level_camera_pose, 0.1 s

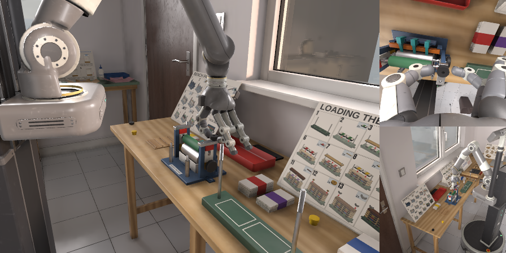R 85 325 832, 0 100 0, 58 0 -81, 37, tips 0 -31 158, 30 122 159, 0 30 160, -30 121 160. Base. Camera 463, 0 32 95, 100 -2 0
R521581458500600500558500419037t500500500i500500500m500500500r500500500 B500500500

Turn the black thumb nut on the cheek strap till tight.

R521581458500600500587501451037t500499500i500502498m500501500r500504497
